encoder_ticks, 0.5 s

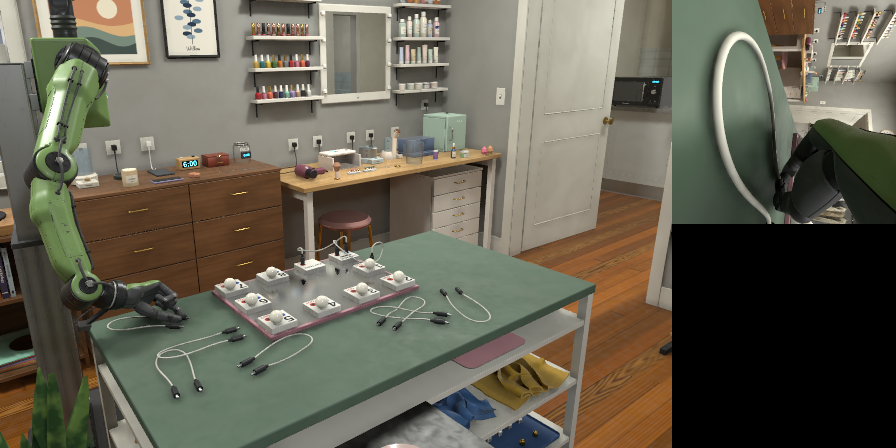R joints -34 44 36 68 -25, 166 -561 850, 72 -41 -56, 55 83 9, 0, tips 13 37 123, 16 59 125, 7 44 65, -10 41 57. Torso joints 867. Base. Camera -33 -1739 1415, 45 85 -29, 88 -47 -2
1663,2543,2455,2826,1765,0,13,37,123,16,59,125,7,44,65,-10,41,57,867,0,0,2048

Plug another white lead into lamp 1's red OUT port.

1648,2557,2466,2839,1774,0,16,45,121,18,47,121,6,45,63,-10,44,56,867,0,0,2048
